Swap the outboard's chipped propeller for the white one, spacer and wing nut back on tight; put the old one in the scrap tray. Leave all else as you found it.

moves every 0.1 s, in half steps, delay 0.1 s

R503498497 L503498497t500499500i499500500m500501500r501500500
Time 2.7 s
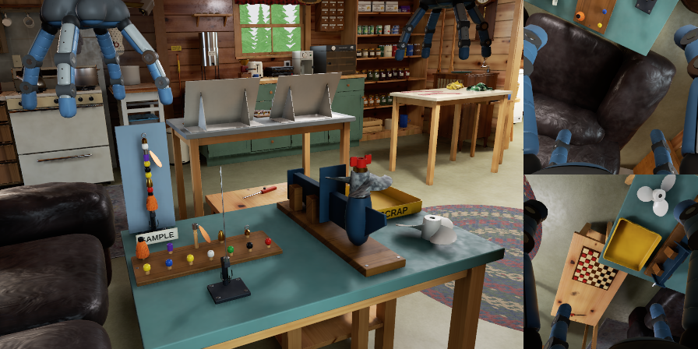C517 R614504523500600500400500499195t500390679i609500679m500609679r391500679e710455485 L432516420500600500600500502195t500610679i610500679m500390679r390500679e525464462

R507498498 L511498499500502500500t500494500i494500500m500506500r506500500e510492508
R514498503e504488501 L521498505500504500500t500488500i488500500m500512500r512500500e518478515
R523498506e514474503 L535498510500506500500t500489500i488500500m500512500r512500500e531482521
R531496508e519478500 L546500513500506500500t500491500i489500500m500511500r511500500e538496524
R537498510e522490497 L556502517499506502500t500494500i489500500m500511500r511500500e548508527
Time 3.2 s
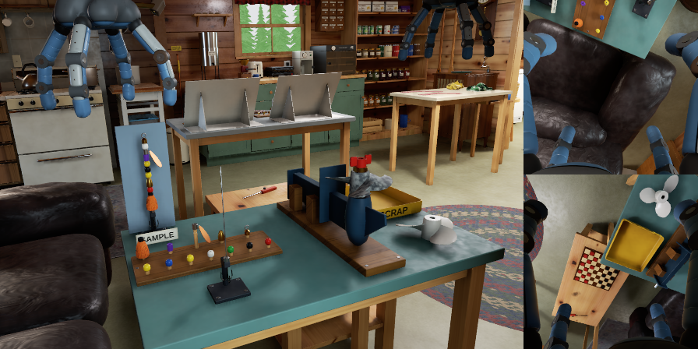C517 R619504525500600500400500499195t500390679i609500679m500609679r391500679e714451485 L439516422500600500600500498172t500596679i596500679m500404679r404500679e532460467

R544498515e524500498 L565504520500506500500t500495500i489500500m500511500r511500500e559512531
R545498515 L575504523500506500500t500495500i489500500m500511500r511500500e566514531
R542498514 L580504525498506499500t500493500i489500500m500511500r511500500e576512532
R534498512 L583504528499506497500t500492500i489500500m500511500r511500500e580502531
R529498508 L583504528501506498500t500491500i488500500m500512500r512500500e585474531
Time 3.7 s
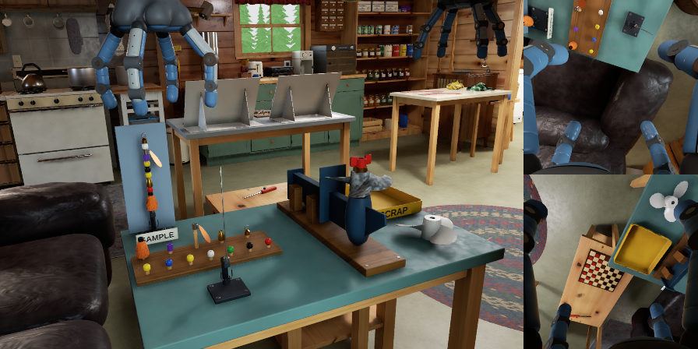C517 R629504530500600500400500499195t500390679i609500679m500609679r391500679e722452484 L460518430499600500600501491145t500586679i579500679m500421679r421500679e551462476

R521498505 L581504528501508498500t500491500i488500500m500512500r512500500e586476527
R518498504 L584504526499508497500t500491500i488500500m500512500r512500500e586498521
R512500502 L584506526499506497500t500491500i488500500m500512500r512500500e587508517
L583504528501506498500t500491500i489500500m500511500r511500500
L583504528501506498500t500490500i495500500m500505500r505500500
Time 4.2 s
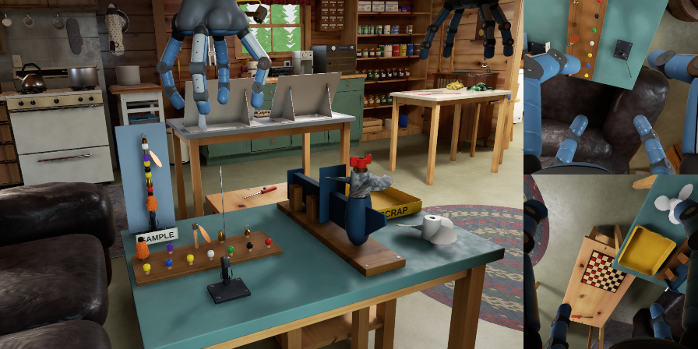C517 R633505531500600500400500499195t500390679i609500679m500609679r391500679e724452484 L482520438499600500599501485114t500572679i561500679m500439679r439500679e576460482

L583504528499506497500t500488500i496500500m500504500r504500500
L583506528499506497500t500488500e593508500
L584504526500506500500t500494499i488500498m500512498r512500498e595504494
R503498497 L584504526500506500500t500498500i499500500m500501500r501500500e601508490
L583506528501506498500t500499500e596510486
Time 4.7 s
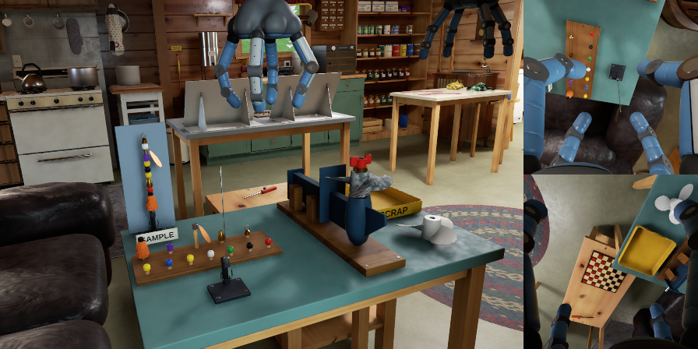C517 R633504531500600500400500499195t500390679i609500679m500609679r391500679e724451484 L505522447499600500598501479092t500559679i553500678m500447678r447500678e603463481

L583506528501508498500e593506481
L584504526499508497500
L584504526499506497500
L581506528501506498500
L576506526500506500500
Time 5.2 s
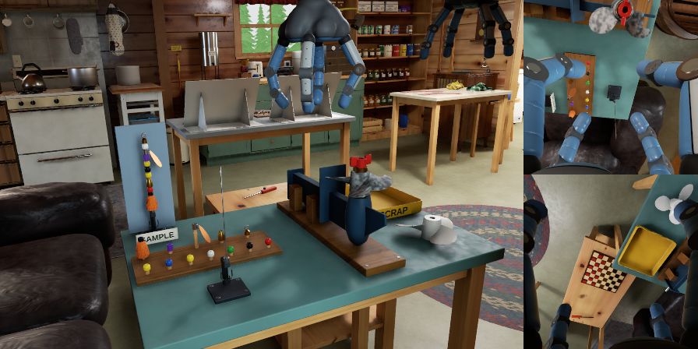C517 R633504531500600500400500499195t500390679i609500679m500609679r391500679e724452484 L528524455500600500596500473095t500558679i557500679m500443679r443500679e630465474

L571508522500506500500e580504462
L561512519501506498500
L554516516501508498500
L542520514501508498500
L530522510501506498500
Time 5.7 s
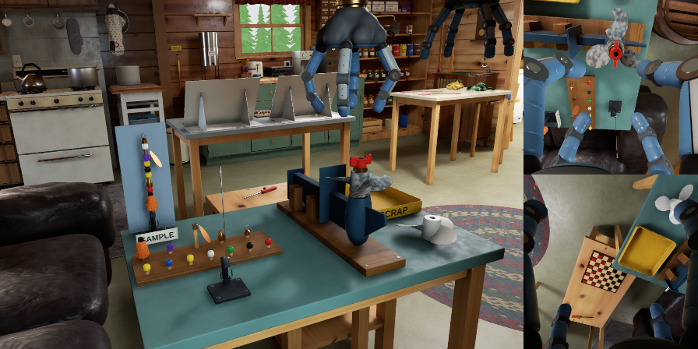C517 R633504531500600500400500499195t500390679i609500679m500609679r391500679e724452484 L544528461499600500594501466095t500558679i557500679m500443679r443500679e648468465

L520524505501506498500
L510522501501506498500
L503514499500504500500
hold
hold
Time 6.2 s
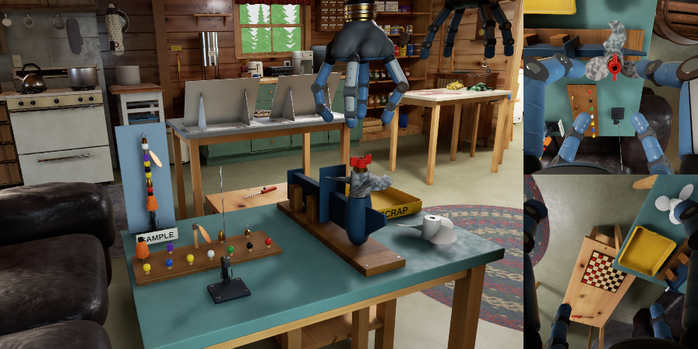C517 R633504531500600500400500499195t500390679i609500679m500609679r391500679e724452484 L547533462500600500593500463095t500558679i557500679m500443679r443500679e651471462

L501498498
hold
hold
R499496496 L501498496
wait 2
R501498496 Lt500499500i499500500m500501500r501500500
L501508496t500494500i493500500m500507500r507500500
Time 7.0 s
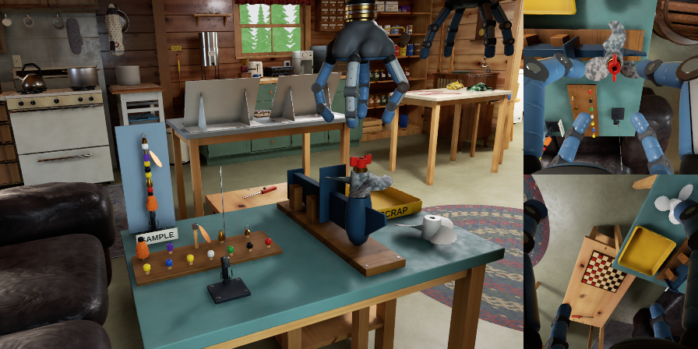C517 R633504531500600500400500499195t500390679i609500679m500609679r391500679e724452484 L547532462500600500593500463095t500558679i557500679m500443679r443500679e651471462

L504518495t500488500i488500500m500512500r512500500
L506524496t500488500i488500500m500512500r512500500
L506526496t500488500i487500500m500513500r513500500
L506526496t500488500i487500500m500513500r513500500
L506526496t500488500i487500500m500513500r513500500e507510492
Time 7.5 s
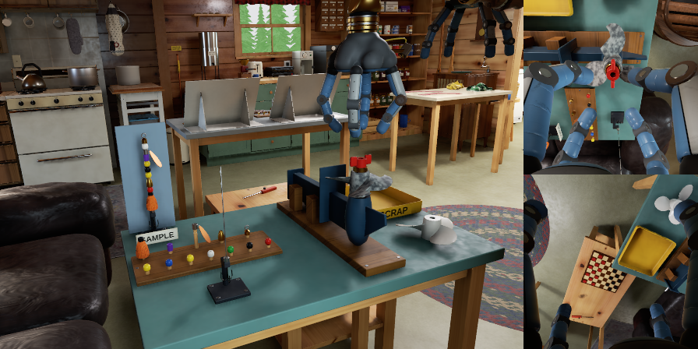C517 R633504531500600500400500499195t500390679i609500679m500609679r391500679e724452484 L549539462500600500593500463061t500540679i540500679m500460679r460500679e653475460

L506528496t500494499i495500499m500505499r505500499e504508493
L506528496502502501500t500494498i491500497m500509497r509500497
L504526495t500498500i497500500m500503500r503500500
L504524495500500500500t500497501i496500501m500504501r504500501
L501522496t500497501
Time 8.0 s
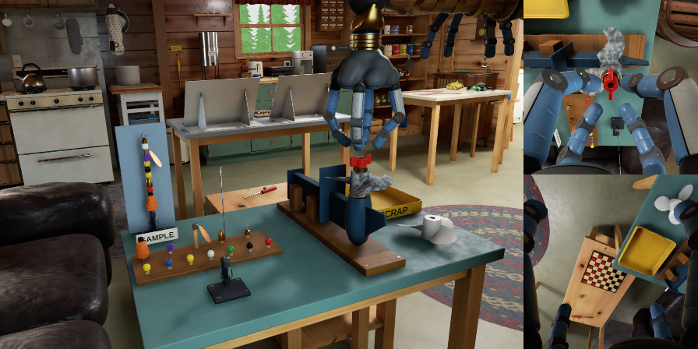C517 R633504531500600500400500499195t500390679i609500679m500609679r391500679e724451484 L550547461500600500593500462042t500531679i530500679m500470679r470500679e654479458

L501520498t500494497i490500496m500510496r510500496
L501520498t500499500i499500500m500501500r501500500
L501518498
L499514497
L499512497
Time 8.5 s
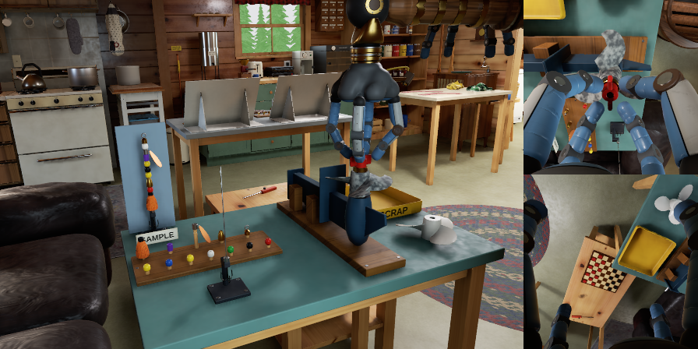C517 R633504531500600500400500499195t500390679i609500679m500609679r391500679e724451484 L550553461500600500593500462037t500529679i528500679m500472679r472500679e654482457

L499510497
L501506498t500497500i497500500m500503500r503500500
L501504498t500495500i495500500m500505500r505500500
Lt500495500i494500500m500506500r506500500
Lt500495500i494500500m500506500r506500500
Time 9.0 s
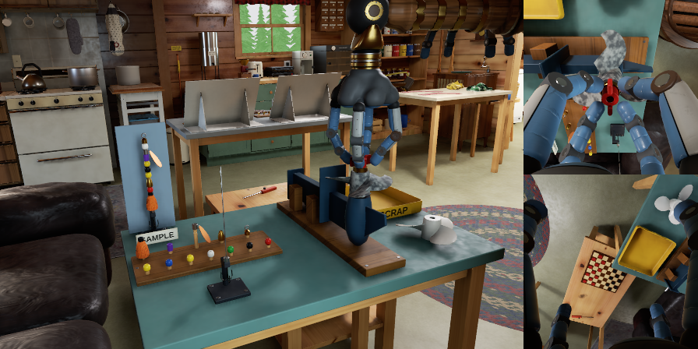C517 R633504531500600500400500499195t500390679i609500679m500609679r391500679e724451484 L550555461500600500593500462030t500525679i525500679m500475679r475500679e654483456

Lt500495500i494500500m500506500r506500500
Lt500495500i494500500m500506500r506500500
Lt500495500i494500499m500501499r506500499
Lt500495500i498500499r501500499
Lt500499499i496500498m500505498r504500498
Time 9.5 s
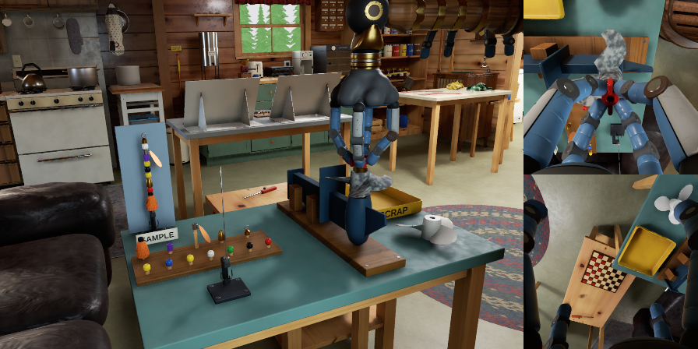C517 R633504531500600500400500499195t500390679i609500679m500609679r391500679e724451484 L550555461500600500593500462020t500518680i520500680m500478680r480500680e654483456

Lt500493496i486500493m500516493r514500493
Lt500487492i477500487m500525487r524500487
L501500498500496500500t500482489i472500482m500530482r529500482
L501500498500478500500
L501498498501456498500m500528483
L501498498501432498500i473498483m498528483e497462516
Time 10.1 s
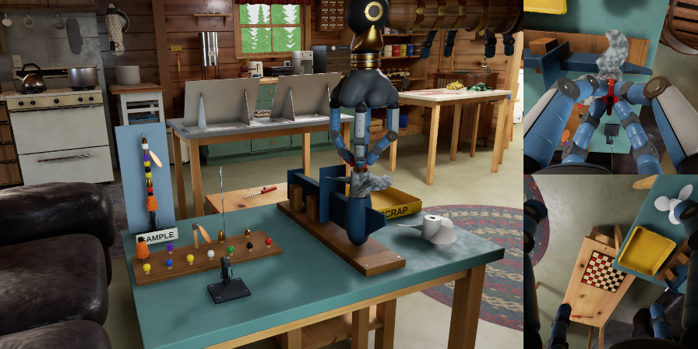C517 R633504531500600500400500499195t500390679i609500679m500609679r391500679e724451484 L550555461500600500598500479017t500517678i518502679m503481679r482498679e654481457

L501498498500414500500m496528483r527503483
L500498500500406500500i472494483m492528483r525506484
L500498500500404500500i471492482m490528483e499452515
L500498500499404502500
L501498498500406500500
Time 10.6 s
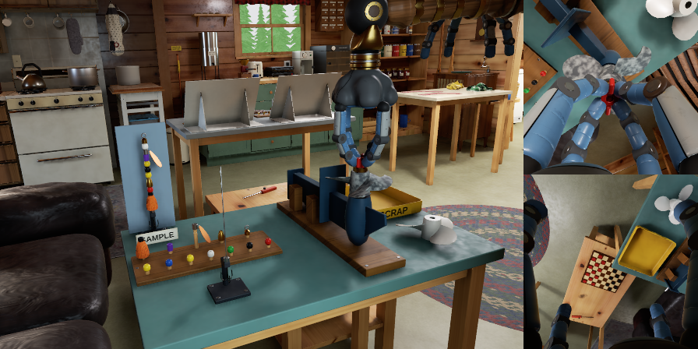C517 R633504531500600500400500499195t500390679i609500679m500609679r391500679e724451484 L550555461500600500579500561017t500517678i518500679m500481679r482500679e653468461

L501498496500418500500m497528483r527502483e494460511
L502498494500434500500t500487493i479498488m499521488r521501488
L501498496500462500500t500496498i493499497m500507497r507500497
L501498496500488500500t500501500i501500500m500499500r500499500
L501496496i501500500m500499500r499500500
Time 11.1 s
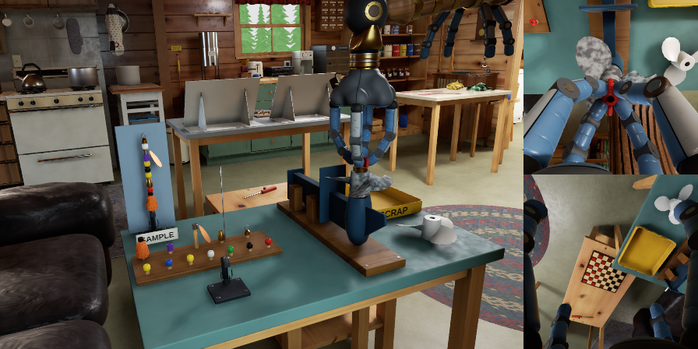C517 R633504531500600500400500499195t500390679i609500679m500609679r391500679e725451484 L550554461500600500540500592019t500519679i519500680m500480680r481500680e651461463

Lt500501499i501500499m499498499r498500499
L502498501t500502499i501499499m499498499r498500499
L503496503t500505499i505499499m499495499r494500499
L503496505t500511500i512500499m500489499r489500500
L503498505t500515501i516500499m500483499r485500500
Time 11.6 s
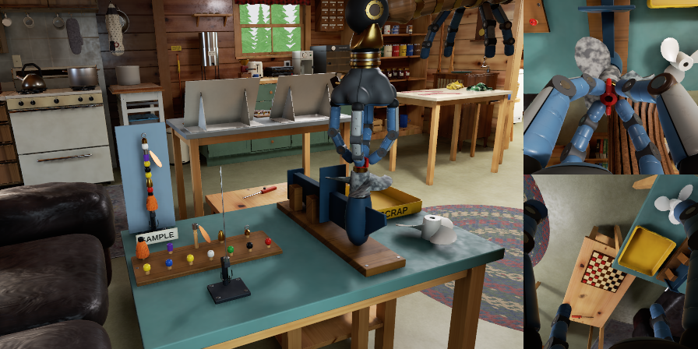C517 R633504531500600500400500499195t500390679i609500679m500609679r391500679e724451484 L551554462500600500540500592032t500525678i525499679m499474679r475500679e652461463

L503498505t500518501i518501500m501482500r483500500
L503496505t500517500i517500500m500484500r483500500
L503496505t500511500
L503498505m500495500
L503498503
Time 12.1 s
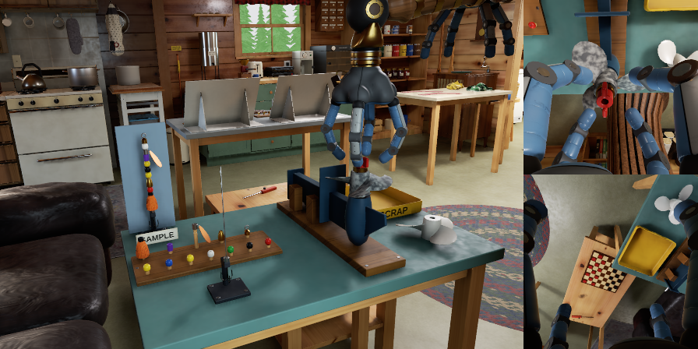C517 R633504531500600500400500499195t500390679i609500679m500609679r391500679e724451484 L551554464500600500540500592073t500546679i546500678m500453678r454500679e653460462

L505498504
L504498506
L503500505
hold
hold
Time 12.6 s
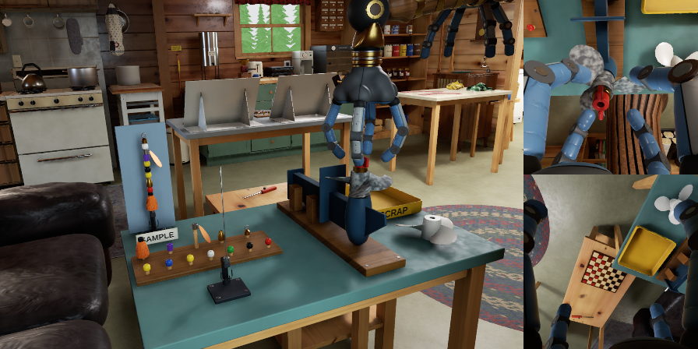C517 R633504531500600500400500499195t500390679i609500679m500609679r391500679e724451484 L552554466500600500540500592074t500547679i547500678m500453678r453500679e653460462

L501498498
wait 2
L512498496500502500500
L525498496500506500500
L537498502500512500500
L545500511500514500500
L540500526500516500500
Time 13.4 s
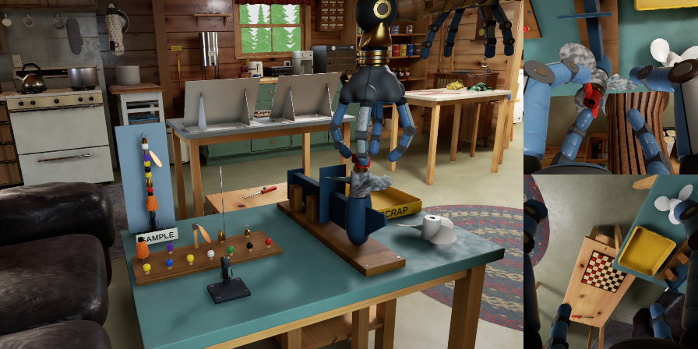C517 R633504531500600500400500499195t500390679i609500679m500609679r391500679e724451484 L558553466500600500546500589076t500547679i547500678m502451679r453500679e661460456

L524498540500518500500m497503500
L502498545500518500500m497505499e491496508
L479498537501516498500m499506499e475500523
L462500519501516498500m501507499e463514530
L452500499502518501500e461516529
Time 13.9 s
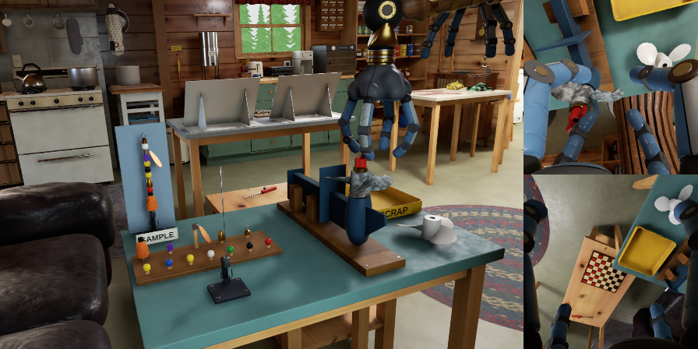C517 R634504531500600500400500499195t500390679i609500679m500609679r391500679e724451484 L560553476500600499560500580074t500547679i547500678m494453679r453500679e658460458

L456500475502520501500
L467500453502518501500m505497501
L491500440502518501500m506494502
L513500437501518498500m504492502
L536500451500518500500m501492502
